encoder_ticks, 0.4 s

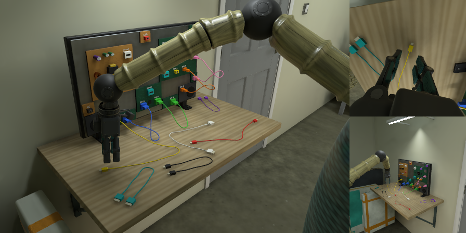R joints 122 -10 51 76 -42 -59 -10, 742 293 70, 2 6 -100, 95 -31 0, 40. Torso joints 551. Camera 14 575 589, 71 -54 -45, -60 -80 1
3435,1929,2632,2909,1567,1376,1936,40,551

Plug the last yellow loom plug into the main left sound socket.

3415,1927,2629,2906,1549,1391,1944,40,551
